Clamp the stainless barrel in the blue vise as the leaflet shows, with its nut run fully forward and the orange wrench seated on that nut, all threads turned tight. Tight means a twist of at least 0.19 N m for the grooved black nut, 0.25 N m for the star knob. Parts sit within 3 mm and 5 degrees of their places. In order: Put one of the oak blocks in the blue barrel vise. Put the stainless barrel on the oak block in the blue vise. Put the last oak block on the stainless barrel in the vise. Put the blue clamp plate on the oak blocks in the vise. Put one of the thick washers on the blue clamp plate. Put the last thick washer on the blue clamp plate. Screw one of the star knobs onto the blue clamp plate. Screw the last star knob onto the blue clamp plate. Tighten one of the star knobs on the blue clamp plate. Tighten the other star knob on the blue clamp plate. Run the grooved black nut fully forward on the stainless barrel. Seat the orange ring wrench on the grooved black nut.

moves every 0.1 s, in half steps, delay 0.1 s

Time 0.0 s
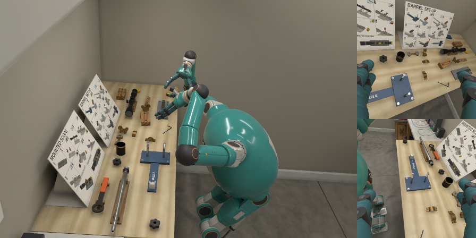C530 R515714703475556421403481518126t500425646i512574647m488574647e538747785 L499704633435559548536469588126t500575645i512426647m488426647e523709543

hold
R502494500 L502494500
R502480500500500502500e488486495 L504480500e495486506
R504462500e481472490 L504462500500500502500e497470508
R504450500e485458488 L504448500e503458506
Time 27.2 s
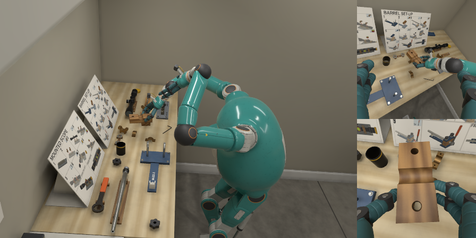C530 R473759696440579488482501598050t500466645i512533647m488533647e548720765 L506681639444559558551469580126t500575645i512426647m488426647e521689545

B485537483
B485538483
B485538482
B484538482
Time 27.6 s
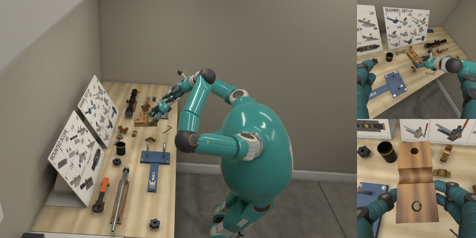C530 R481759686440579491487501599050t500466645i512533646m488533646e559720751 L511681628448559561555469577126t500575645i512426647m488426647e521689532

B484538482
B485538483
B486536484
B486535484
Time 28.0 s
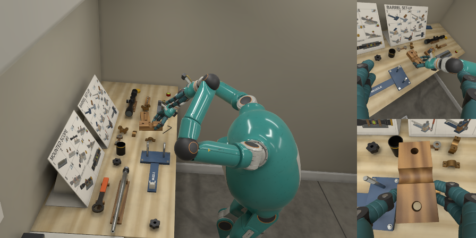C530 R488759675439579495492501600050t500466645i512533646m488533646e570720736 L515681616451559564559469574126t500575645i512426647m488426647e520689520

B487532485
B488530486
B489527487
B490524489
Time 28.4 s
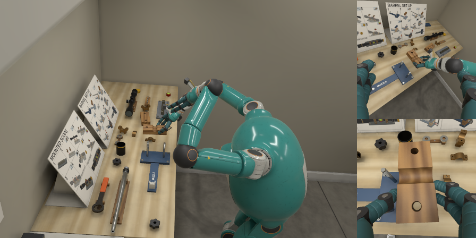C530 R494759666439579497497501600050t500466645i512533646m488533646e578720724 L519681605454559566562469572126t500575645i512426647m488426647e519689510

B491520491
B493516492
B495513494
B496509496
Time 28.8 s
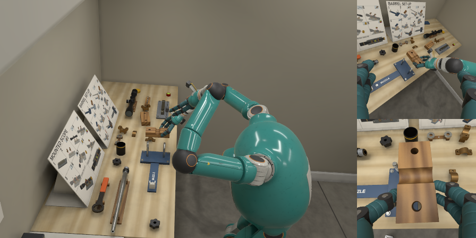C530 R498759661439579499499501600050t500466645i512533646m488533646e583720717 L520681599456559567564469570126t500575645i512426647m488426647e519689504

B498505498
hold
hold
hold
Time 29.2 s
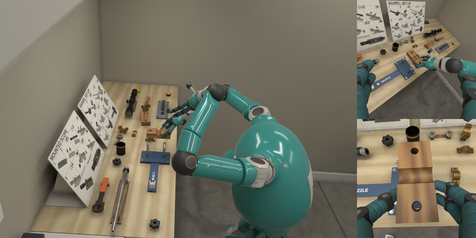C530 R498759659439579499500501600050t500466645i512533646m488533646e583720716 L521681598456559567565469570126t500575645i512426647m488426647e519689503

hold
hold
R498500507
R494500516500502500500
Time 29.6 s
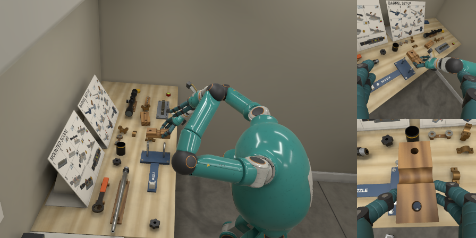C530 R498759660439579499500501600050t500466645i512533646m488533646e584720716 L521681598456559567565469570126t500575645i512426647m488426647e519689503

R494500516
R498498509
hold
R500498500
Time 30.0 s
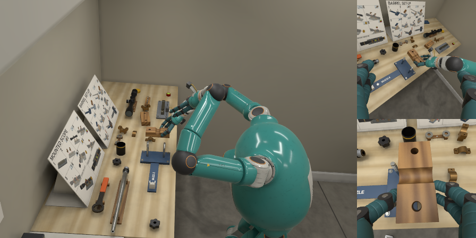C530 R497759662439579500501501600050t500466645i512533646m488533646e585720716 L521681598456559567565469570126t500575645i512426647m488426647e519689503

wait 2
R500500500
hold
R499500496
R497502474
R495504450502502499500
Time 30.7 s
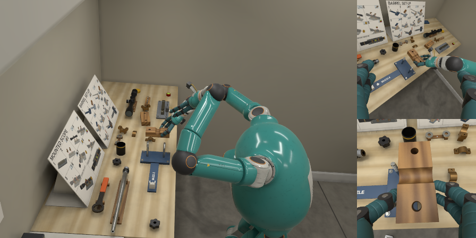C530 R497759660439579500501501600050t500466645i512533646m488533646e583721715 L521681598456559567565469570126t500575645i512426647m488426647e519689503

R494504438
R495506443502500501500
R499510465
R500514485
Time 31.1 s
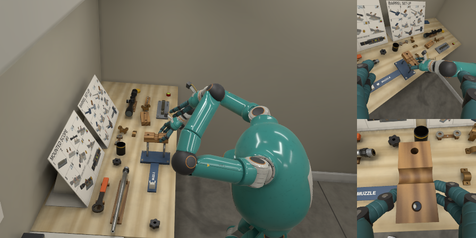C530 R496761649439579502501499600050t500466645i512533646m488533646e574724710 L520682598456559567565469570126t500575645i512426647m488426647e519689503

R499518496
R500522500
R500534500e502510501
R500546500500500500500
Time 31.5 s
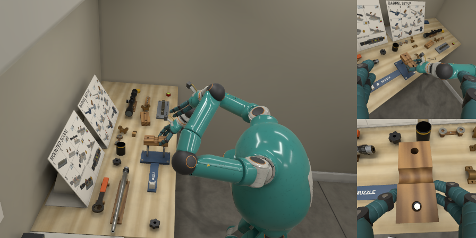C530 R496766649439579501501499600050t500466645i512533646m488533646e574726709 L521682598456559567565469570126t500575645i512426647m488426647e519689503

R501556502
R500560500
R500562500
R500560500
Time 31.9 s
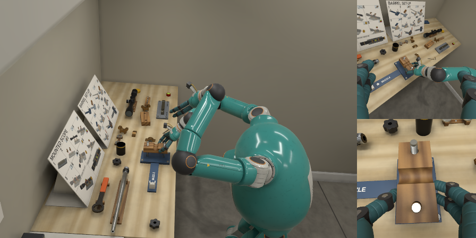C530 R496777649439579502501499600050t500466645i512533646m488533646e574731709 L521681598456559567565469570126t500575645i512426647m488426647e518690503

R500548500
R500532500e501512498
R500516500
R500506500
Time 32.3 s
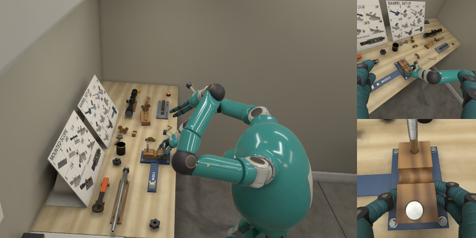C530 R496787649439579502501499600050t500466645i512533646m488533646e575737709 L521681598456559567565469570126t500575645i512426647m488426647e518690503

hold
hold
Rt500512498i500490498m500490498 L470538487486508502500t500492500i500509500m500509500
R500500500t500501500i500499500m500499500 L440578477472518505500t500488500i500512500m500512500
Rt500499500i500501500m500501500 L426594470469522506500t500489500i500511500m500511500
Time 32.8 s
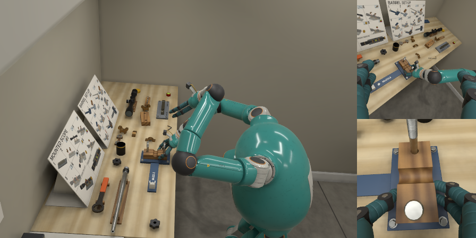C530 R496787649439579501501499600050t500466645i512533646m488533646e575737709 L517687596458564565568475569123t500571646i512431647m488431647e518695500

R498494501t500497500i500503500m500503500 L428590470469522506500t500491500i500511500m500511500
R500474500t500497500i500504500m500504500 L433590472466520505500t500493500i500511500m500511500
R500450500t500492500i500508500m500508500 L433592472466520505500t500494500i500511500m500511500
R500420500t500492500i500508500m500508500 L430592471467520507500t500494500i500511500m500511500
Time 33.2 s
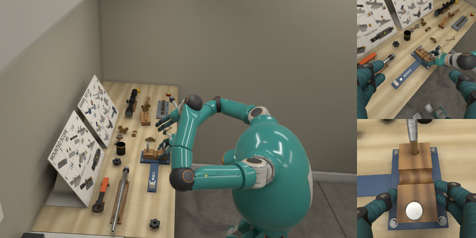C530 R496783649439579501501499600057t500462645i512537646m488537646e575735709 L502707590465577554579493560097t500559646i512445647m488445647e517705495

R503402503e498442507 L430592471467520507500t500494500i500511500m500511500
R516408523501496504500e525438524 L431592473467522507500t500493500i500511500m500511500
R535426545498490509500 L431592473469522506500t500492500i500511500m500511500
R555450568497484511500 L433594474469520506500t500491500i500512500m500512500
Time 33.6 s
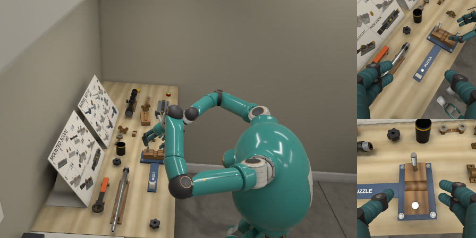C530 R497766651438578501500499600071t500455645i512543646m488543646e577725711 L488725584469586541587508548079t500553646i512456647m488456647e517711495

R565458582496480516500 L433588474467520507500t500491500i500505500m500505500
R571466589496478518500 L433590472467520507500t500491500i500505500m500505500
R571468587496478518500 L433590472467522507500t500491500i500504500m500504500
R568470583498480515500 L436588471469520506500t500497500i500501500m500501500
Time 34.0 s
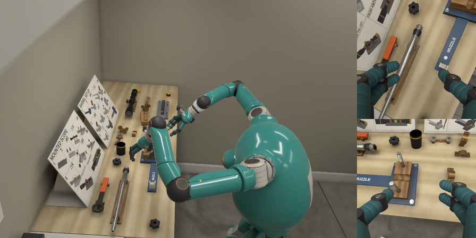C530 R510756667431571490487501599072t500455645i512544646m488544646e606713723 L473745578470592524593522531060t500542646i512465647m488465647e516717497

R564472576497480513500 L439584475470518506500t500494499i500507499m500507499
R550474563497484513500 L449570478476516504500i500502500m500502500
R536478550497488511500e565444466 L463552485482512503500t500495500i500501500m500501500
R530484542498490509500e552476478 L470540487485508504500t500494499i500503499m500503499
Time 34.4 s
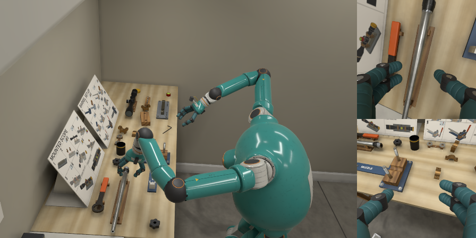C530 R525749684425562478472500596072t500455645i512544646m488544646e638689716 L460764572470595508595530510047t500535645i512470647m488470647e513722503

R529484540498490509500e548496485 L470540489485508504500t500498500i500499500m500499500
R526484535498492509500e543508491 L475534490488508503500
R515490519 L486520493492506502500
R505500505 L495508497
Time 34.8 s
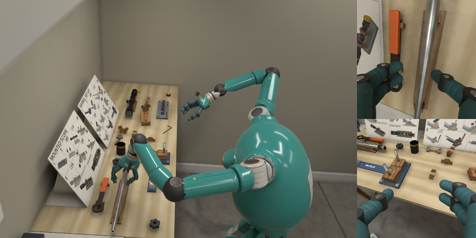C530 R531746692422557473467500594072t500455645i512544646m488544646e647689714 L454772569468595500595532501045t500532645i512470647m488470647e513724506

R502502499499498498500
hold
R500500500
hold
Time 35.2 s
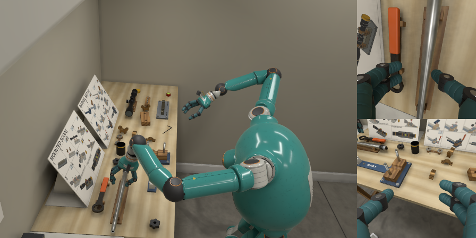C530 R531746692423558472466500594072t500455645i512544646m488544646e647689714 L454772569467595499595533500045t500532645i512469647m488469647e513724506

Lt500499500i500501500m500501500
L501526504502502499500
L505564511502504499500t500493499i500506499m500506499
L506580513t500496500i500504500m500504500
L502564508500502500500t500494499i500505499m500505499
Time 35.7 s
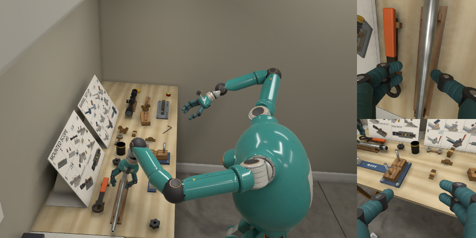C530 R531746692423558472466500594072t500455645i512544646m488544646e647689714 L454779570468595501595532499042t500530645i512471647m488471647e513727506

L501538502t500488497i500510498m500510498
Lt500501500i500499500m500499500
Lt500504501i500497501m500497501
L500500500
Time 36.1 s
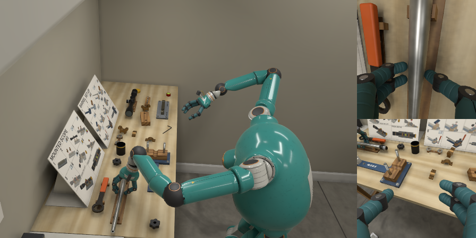C530 R531746692423558472466500594072t500455645i512544646m488544646e647689714 L454788571468595501595532498028t500523644i512477646m488477646e513732507

Lt500502501i500499501m500499501
Lt500496500i500505500m500505500
Lt500496500
Lt500496500i500505500m500505500
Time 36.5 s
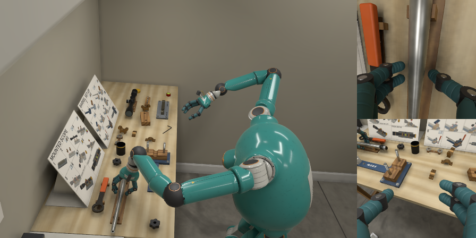C530 R531746692423558472466500594072t500455645i512544646m488544646e647689714 L454788571468595501595532498032t500525645i512476647m488476647e513732507

Lt500496500i500505500m500505500
Lt500496500i500505500m500505500
Lt500496500i500505500m500505500
Lt500496501i500501500m500505500
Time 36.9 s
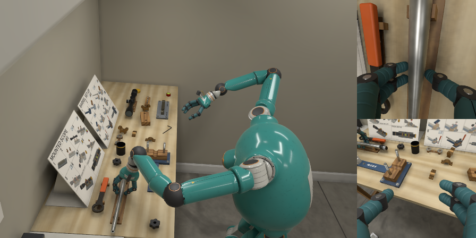C530 R531746692423558472466500594072t500455645i512544646m488544646e647689714 L454788571468595501595532498022t500520645i512481647m488481647e513732507

Lt500500501i500501499m500501499
Lt500491497i500508497m500507497
Lt500483492i500515494m500514494
Lt500478489i500518493m500518493
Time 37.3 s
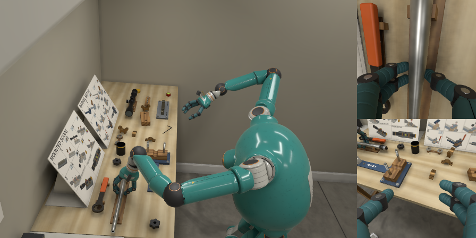C530 R531746692423558472466500594072t500455645i512544646m488544646e647689714 L454788571468595501595532498019t500519646i512483646m488483646e513732507

hold
Lt500479490i500518493m500518493
hold
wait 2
L502488499
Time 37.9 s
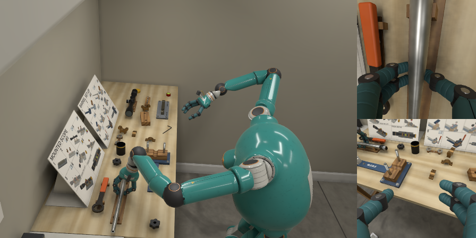C530 R531746692423558472466500594072t500455645i512544646m488544646e647689714 L454788571468595501595532498016t500517645i512484646m488484646e513732507

L502476499
L501460502
L501444502
L502454499
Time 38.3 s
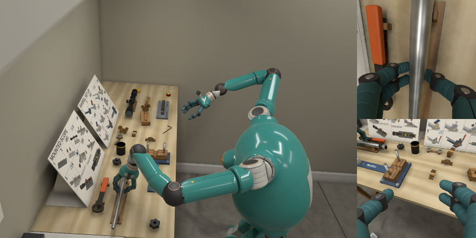C530 R531746692423558472466500594072t500455645i512544646m488544646e647689714 L454783571468595501595532498017t500518645i512484646m488485646e513729507

L502468499
hold
Lt500478489m500515493
hold
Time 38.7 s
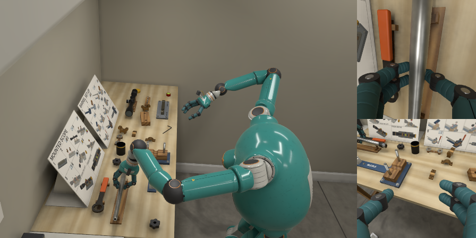C530 R531746692423558472466500594072t500455645i512544646m488544646e647689714 L454779571468595501595532498016t500518645i512484646m488486646e513727507

hold
L502494501
hold
L502494501
hold
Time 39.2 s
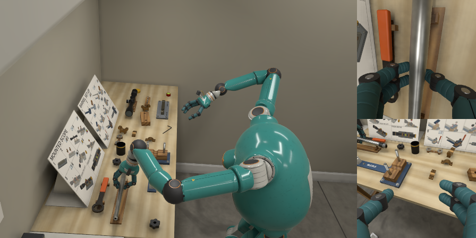C530 R531746692423558472466500594072t500455645i512544646m488544646e647689714 L454779571468595501595532498016t500518645i512484646m488486646e513727507

hold
L506490500500502500500
L525470500500514500500
L542450501501526502500
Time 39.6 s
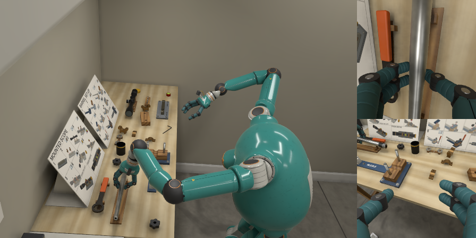C530 R531746692423558472466500594072t500455645i512544646m488544646e647689714 L456778571468595502595532494016t500518645i512484646m488486646e513727505

L550438501501532502500
L554440500500534500500m500514495
L551440499500534500500
L551440499500534500500
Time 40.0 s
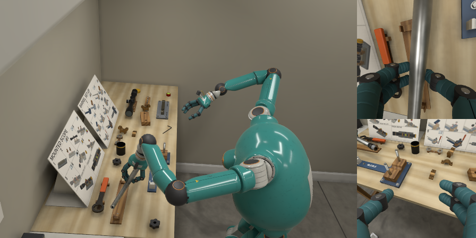C530 R531746692423558472466500594072t500455645i512544646m488544646e647689714 L467766572468594510590533471016t500518645i512484646m488486646e516721497

L552440501502534499500
L548444500501532498500
L529464501499520498500
L511482501
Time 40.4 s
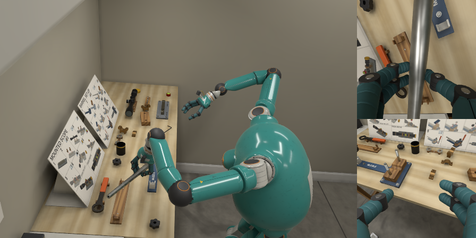C530 R531746692423558472466500594072t500455645i512544646m488544646e647689714 L476757572472594517582533453016t500518645i512484646m488485646e518716493

hold
hold
hold
hold
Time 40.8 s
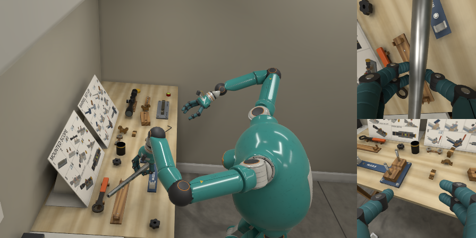C530 R531746692423558472466500594072t500455645i512544646m488544646e647689714 L476757572472595516582532453016t500518645i512484646m488486646e518716493

L502494499
R502498501
hold
hold
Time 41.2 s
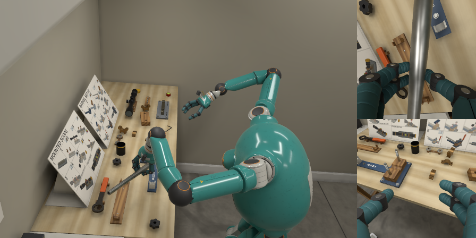C530 R531746692423558472466500594072t500455645i512544646m488544646e647689714 L476757572472595516582532453016t500518645i512484646m488486646e518716493

hold
B500499501
B501495503
B503491506
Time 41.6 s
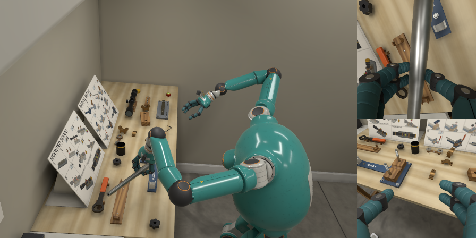C530 R531745692423558472466500594072t500455645i512544646m488544646e647689715 L476757572472595516582532453016t500518645i512484646m488486646e518716493

B504486509
B505481511
B506477514
B508473517
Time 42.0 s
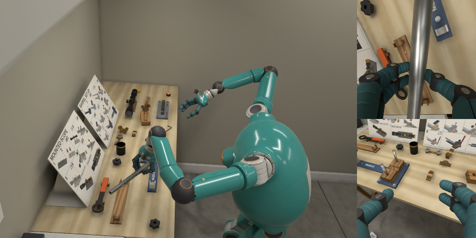C530 R527745698424558469463500593072t500455645i512544646m488544646e642689724 L477757575471595515584532456016t500518645i512484646m488486646e521716498

B509470519
R500502502 B509468520
B510466522
B510464523
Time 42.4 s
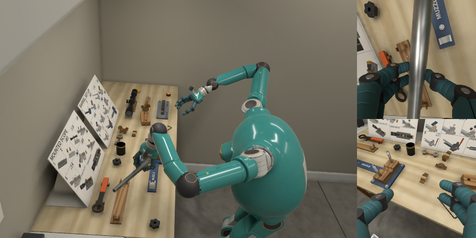C530 R521746705426558465458500591072t500455645i512544646m488544646e636689735 L477757580471595514586532460016t500518645i512484646m488486646e525716504

B511463523
B511463523
B510463523
B510464523
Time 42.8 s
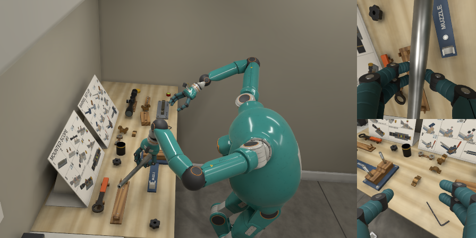C530 R511746716429558460451500587072t500455645i512544646m488544646e622689757 L477757588470595511589532467016t500518645i512484646m488486646e531716517

B510466522
B509469520
B508471518
B507475516
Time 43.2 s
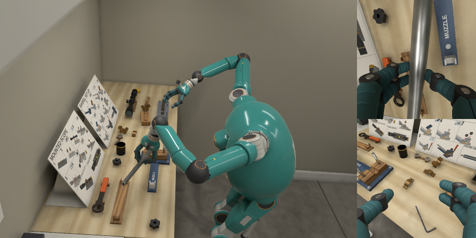C530 R502746724432558455445500584072t500455645i512544646m488544646e610689771 L476757594469595509591532473016t500518645i512484646m488486646e535716526

B506479513
B505483511
B503487508
B502492505
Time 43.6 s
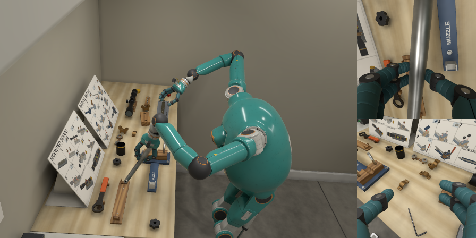C530 R497746728433558453443500582072t500455645i512544646m488544646e604689779 L476757597469595508592532476016t500518645i512484646m488486646e537716531

hold
B500497502
B500494504
B500489507
